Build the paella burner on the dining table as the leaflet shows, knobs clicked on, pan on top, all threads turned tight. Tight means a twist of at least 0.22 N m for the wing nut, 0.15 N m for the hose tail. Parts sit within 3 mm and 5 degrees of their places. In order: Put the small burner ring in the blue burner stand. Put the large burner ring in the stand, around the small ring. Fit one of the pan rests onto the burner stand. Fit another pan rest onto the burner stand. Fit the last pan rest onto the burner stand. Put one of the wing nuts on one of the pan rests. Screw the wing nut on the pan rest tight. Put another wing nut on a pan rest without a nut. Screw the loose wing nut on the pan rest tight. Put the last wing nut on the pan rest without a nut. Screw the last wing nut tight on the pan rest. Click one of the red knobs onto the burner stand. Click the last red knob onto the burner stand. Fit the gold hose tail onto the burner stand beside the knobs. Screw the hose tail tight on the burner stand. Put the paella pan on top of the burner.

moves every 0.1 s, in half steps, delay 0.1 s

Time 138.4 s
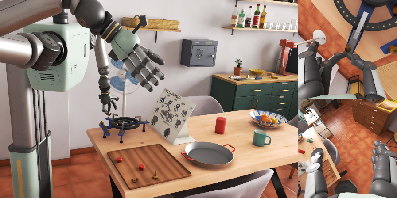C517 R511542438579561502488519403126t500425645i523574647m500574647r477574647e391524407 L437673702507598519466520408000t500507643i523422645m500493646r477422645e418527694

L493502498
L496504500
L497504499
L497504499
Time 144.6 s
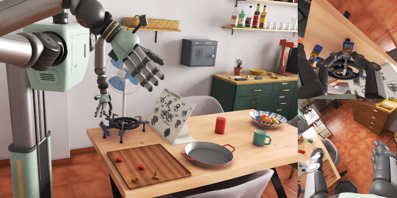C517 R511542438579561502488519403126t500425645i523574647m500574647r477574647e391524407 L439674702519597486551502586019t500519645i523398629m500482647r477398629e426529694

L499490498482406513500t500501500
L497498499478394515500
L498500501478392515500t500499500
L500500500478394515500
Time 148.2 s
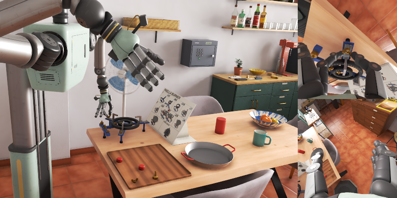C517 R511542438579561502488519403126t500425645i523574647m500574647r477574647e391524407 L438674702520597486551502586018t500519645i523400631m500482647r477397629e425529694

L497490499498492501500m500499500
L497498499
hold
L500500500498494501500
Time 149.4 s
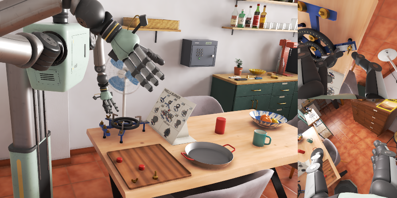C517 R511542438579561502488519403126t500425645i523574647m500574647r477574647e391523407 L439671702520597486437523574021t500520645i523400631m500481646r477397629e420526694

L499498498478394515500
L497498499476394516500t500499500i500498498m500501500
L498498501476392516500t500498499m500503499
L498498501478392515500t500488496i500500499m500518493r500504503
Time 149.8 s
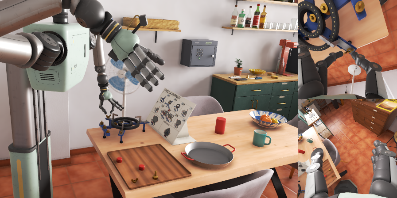C517 R511542438579561502488519403126t500425645i523574647m500574647r477574647e391523407 L439671701519597486402520501020t500520645i523400631m500482646r477397629e418526694

L497500499478392515500t500498501i500497497m500501501r500500501
L497500499478394515500t500493498i500497498m500508497r500501501
L497498499478394515500t500504502i500498498m500493504r500498498
L500500500480402514500i500496496m500495502
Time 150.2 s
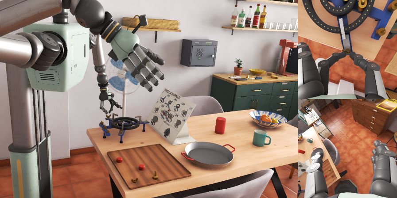C517 R511542438579561502488519403126t500425645i523574647m500574647r477574647e391523407 L438671702520597486432503427007t500514644i523401633m500489644r477399630e415526694

L499516498490452506500
L499532498503512497500
L498524501514562491500i500499499
L498508501521592488500
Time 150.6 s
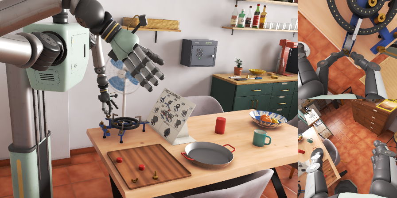C517 R511542438579561502488519403126t500425645i523574647m500574647r477574647e391524407 L438674701520597486461495408014t500517645i523398629m500485646r477398629e416530694

L498500501522604485500
L497498499522608485500t500499500
L498498501524608484500e500500500
L500500500524608484500
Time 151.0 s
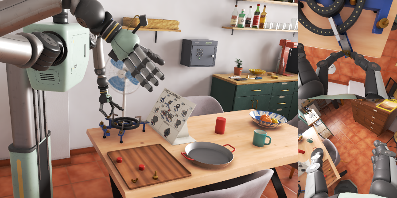C517 R511542438579561502488519403126t500425645i523574647m500574647r477574647e391523407 L438675701519597486410512459017t500518645i523397629m500484647r477398629e419530694

L499500498522606485500
L499500498522606485500
L499500498522608485500t500499499
L497498499522606485500
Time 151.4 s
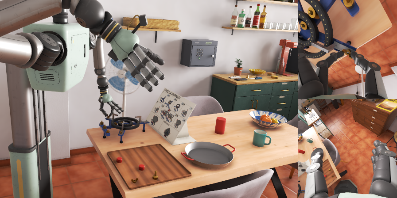C517 R511542438579561502488519403126t500425645i523574647m500574647r477574647e391524407 L439675702520597486411523540017t500518645i523397629m500483647r477398629e420530694

L497498499522606485500
L497500499522608485500
L497500499522608485500t500499500m500501500
L497498499524608484500
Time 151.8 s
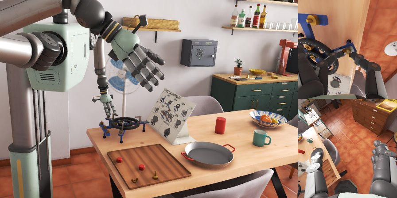C517 R511542438579561502488519403126t500425645i523574647m500574647r477574647e391524407 L439676702519597486481518597016t500518645i523397629m500483647r477398629e423531694

L498498501522606485500
L498496501520596486500t500501500m500499500
L497480499510546492500m500498500
L497466499498488501500t500502500m500498500
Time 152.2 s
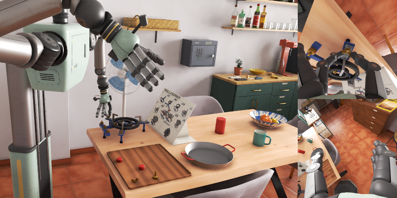C517 R511542438579561502488519403126t500425645i523574647m500574647r477574647e391524407 L439675702519597486547503588017t500518645i523397629m500483647r477398629e424530694

L500474500486438509500
L500490500479408512500
L499498498478396515500e483500500
L497500499478392515500
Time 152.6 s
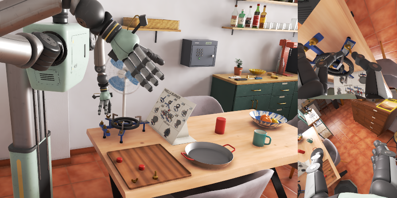C517 R511542438579561502488519403126t500425645i523574647m500574647r477574647e391524407 L439671701520597486513512599020t500520645i523397629m500481647r477398629e422526694

L498500501478392515500
L496498501478396515500
L499498498478394515500
L497498499478392515500
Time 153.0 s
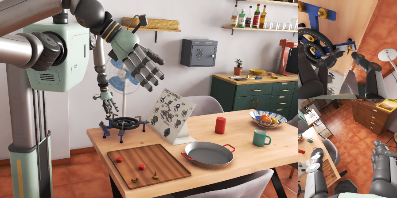C517 R511541438579561502488519403126t500425645i523574647m500574647r477574647e392524407 L439671702520597486437523574021t500520645i523397629m500481647r477398629e419526694

L497498499478394515500
L497500499476392516500t500498500m500502500
L499500498478392515500t500497499i500501501m500505498r500500501
L500498500478392515500t500490496i500503503m500515494r500502502e478502500
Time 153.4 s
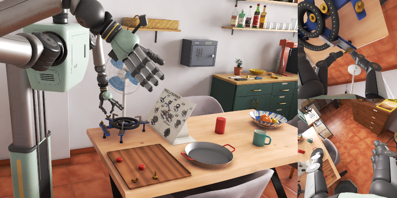C517 R511542438579561502488519403126t500425645i523574647m500574647r477574647e392524407 L438671701519597486402520500020t500520645i523397629m500482647r477398629e417526694

L498498501478394515500t500498499i500500501m500503499r500500501
L498498501478394515500t500493498i500503503m500509497r500504503
L497498499478394515500t500503502i500499499m500493503r500499499
L499502498479404512500
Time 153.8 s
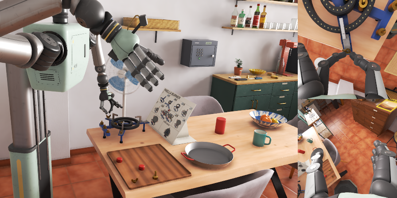C517 R511542438579561502488519403126t500425645i523574647m500574647r477574647e391524407 L438671702519597486440501420004t500513643i523399631m500492644r477400631e412527694

L497518499490454506500
L500530500504514499500i500497497
L500524500514562491500
L500508500520592486500
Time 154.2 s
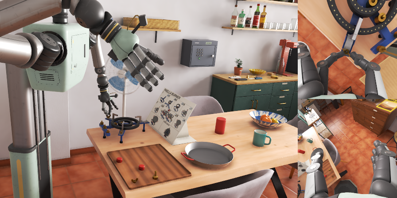C517 R511542438579561502488519403126t500425645i523574647m500574647r477574647e391524407 L438674702519597486461494408014t500517645i523399631m500484646r477398629e414530694

L498500501522604485500
L496498500522606485500
L498498501524608484500
L498500501522600485500m500501500
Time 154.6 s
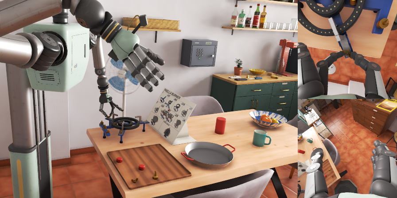C517 R511542438579561502488519403126t500425645i523574647m500574647r477574647e391524407 L438675701519597486410512459017t500518645i523399631m500483647r477398629e417531694

L498500501514562491500
hold
hold
Lm500502500
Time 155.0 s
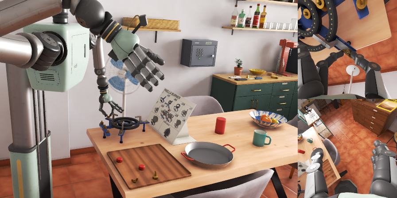C517 R511542438579561502488519403126t500425645i523574647m500574647r477574647e391524407 L438675702520597486402521507017t500518645i523399631m500483647r477398629e418531694

L499500498502508499500
L499500498509546495500
L499498498517584487500
L497500499522602485500
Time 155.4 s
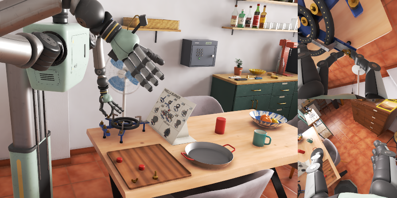C517 R511542438579561502488519403126t500425645i523574647m500574647r477574647e391524407 L439675702520597486411524539016t500518645i523399631m500484647r477398629e419531694

L497500499522608485500m500502499
L497498499522606485500e500500500
L497498499522606485500
L497498499522606485500
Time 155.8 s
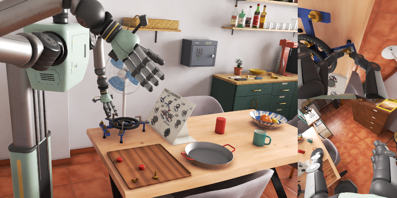C517 R511542438579561502488519403126t500425645i523574647m500574647r477574647e391524407 L439675702520597486462521590016t500518645i523399631m500484647r477398629e420531694

L497500499522606485500t500499499
L498500501524608484500
L498496501520596486500t500500499m500499499
L498480501510546492500t500502500m500498500
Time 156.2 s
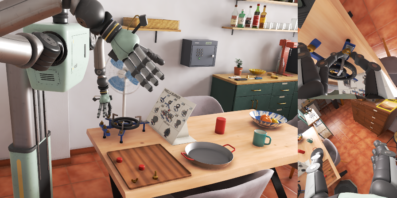C517 R511542438579561502488519403126t500425645i523574647m500574647r477574647e391524407 L439676702519597486539505592016t500518645i523399631m500484646r477398629e422531694

L498466501498488501500m500498500
L499474498488438509500t500502500
L499490498481408512500m500499500
L497498499477396513500
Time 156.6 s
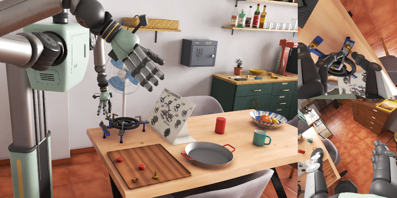C517 R511542438579561502488519403126t500425645i523574647m500574647r477574647e391524407 L439671701520597487522509597019t500520645i523399631m500482646r477398629e421526694

L498500501476394516500
L498500501476394516500e483502500
L498498501478394515500
L499498498478392515500
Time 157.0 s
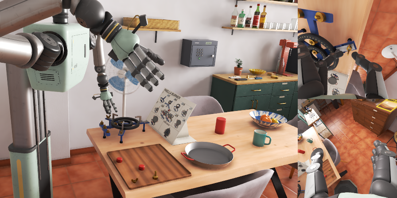C517 R511542438579561502488519403126t500425645i523574647m500574647r477574647e391524407 L438671702520597486445523580021t500520645i523399631m500482646r477398629e418526694

L497498497478392515500
L497500499478394515500
L500500500478394515500t500499500i500498498m500501500
L500498500478396515500t500498500m500504499
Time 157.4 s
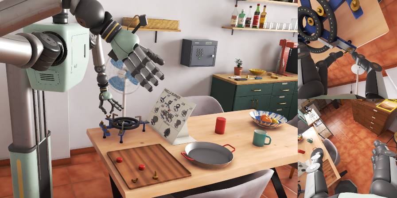C517 R511542438579561502488519403126t500425645i523574647m500574647r477574647e391524407 L439671702520597486403521510021t500520645i523400631m500482646r477398629e415526694

L497498499478396515500t500489496i500500499m500517493r500504503e480500499
L497498499478394515500t500498500i500497498m500501500r500499500
L498498501478394515500t500494498i500498498m500508497r500501501
L498498501478392515500t500503502i500496496m500493504r500498499
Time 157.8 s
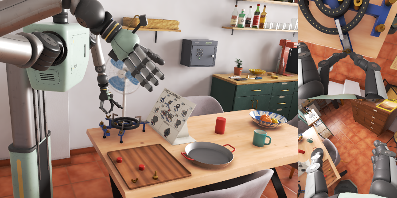C517 R511542438579561502488519403126t500425645i523574647m500574647r477574647e391524407 L438671702519597486425506434007t500515643i523400632m500490644r477398630e412527694

L499502498479404512500i500498498
L499518498490454506500
L500532500504512499500
L500524500514562491500
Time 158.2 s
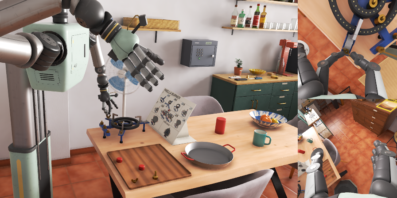C517 R511542438579561502488519403126t500425645i523574647m500574647r477574647e391524407 L439675702519597486462495408014t500517645i523398629m500485647r477397629e412531694

L497508499520594486500m500499500
L497500499522604485500
L497498499522608485500e504502500
L498498501522608485500
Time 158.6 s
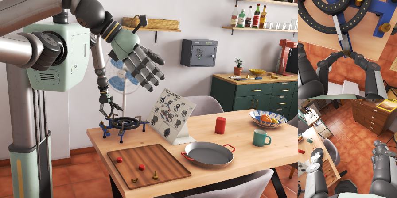C517 R511542438579561502488519403126t500425645i523574647m500574647r477574647e391524407 L439676701519597486414510450016t500518645i523398629m500484647r477397629e415531694

L498498501524606484500
L498500501524608484500m500501499
L500500500522606485500
L499498498522606485500
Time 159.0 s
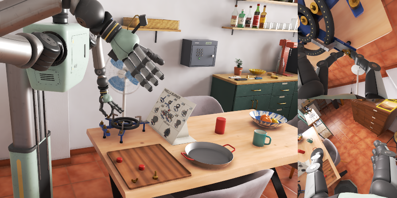C517 R511542438579561502488519403126t500425645i523574647m500574647r477574647e392524407 L439676702519597486411523540017t500518645i523398629m500483647r477397629e417531694

L497498499522606485500
L497498499522606485500
L497498499522608485500t500499499
L497500499522608485500m500502499
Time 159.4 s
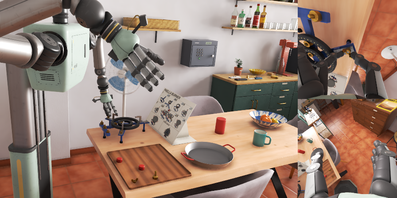C517 R511542438579561502488519403126t500425645i523574647m500574647r477574647e391524407 L439676702519597486472519594017t500518645i523398629m500483646r477397629e420531694

L497500499522606485500
L497498499522606485500t500499500
L497496499520598486500m500501500
L498482501510546492500e493486498
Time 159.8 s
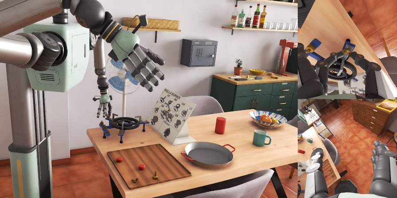C517 R511542438579561502488519403126t500425645i523574647m500574647r477574647e392524407 L439675701519597486540505592016t500518645i523398629m500484646r477397629e422531694

L498468501498488501500t500501500m500499500e481470496
L497474499488438509500m500499500
L497488499480406514500t500502500m500498500
L499498498478394515500
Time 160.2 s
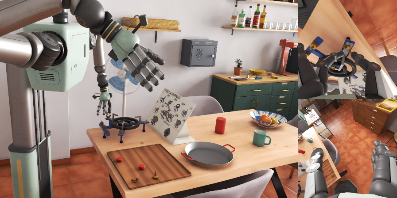C517 R511542438579561502488519403126t500425645i523574647m500574647r477574647e391523407 L438671701519597486522509597017t500519645i523398629m500483646r477397629e419526694

L500498500478394515500
L500500500478392515500
L498500501478392515500
L497498499478392515500
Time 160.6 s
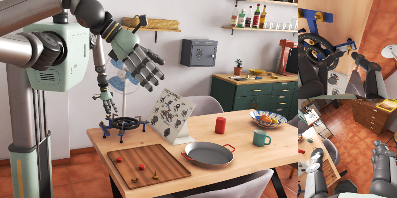C517 R511542438579561502488519403126t500425645i523574647m500574647r477574647e391524407 L439671702519597486444522580020t500520645i523398629m500482646r477397629e417526694

L497498499477394513500m500499500e480502499
L497498499477394513500
L500498500480402514500
L497498499486438509500
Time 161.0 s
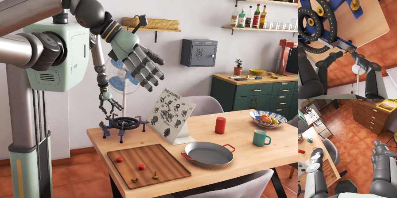C517 R511542438579561502488519403126t500425645i523574647m500574647r477574647e392524407 L438671702520597486403521511020t500520645i523398629m500482646r477397629e413527694

L499500498494478502500
L498500501
hold
L497498499501494502500t500498500m500501500
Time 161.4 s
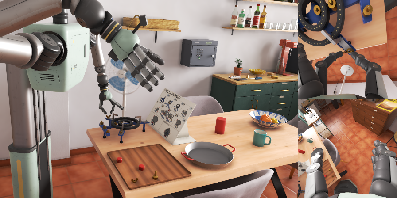C517 R511542438579561502488519403126t500425645i523574647m500574647r477574647e392524407 L439671702520597486402519492020t500520645i523398629m500481646r477397629e412527694

L497498499492456507500t500498499m500503499
L500498500481416512500t500489496i500503503m500515494r500502502
L498498501477398513500t500499500i500499500m500502500r500501500
L497498499478394515500t500494498i500501501m500507498r500501501e476506498
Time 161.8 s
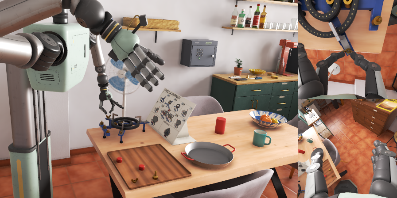C517 R511542438579561502488519403126t500425645i523574647m500574647r477574647e392524407 L439671702520597486419508442006t500514643i523398630m500490643r477398630e410527693

L497500499478394515500t500504502i500499499m500494503r500499499
L500502500480402514500r500497497
L497516499492454507500
L499530498504512499500t500502501
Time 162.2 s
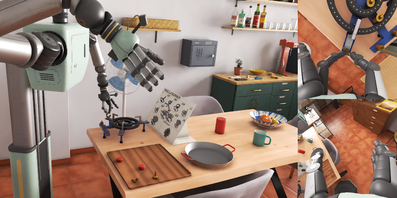C517 R511542438579561502488519403126t500425645i523574647m500574647r477574647e391524407 L438673702519597486467493406014t500517645i523399631m500485646r477400631e407530693

L500524500514562491500r500497497
L500508500518592487500
L498500501522606485500
L498498501524608484500
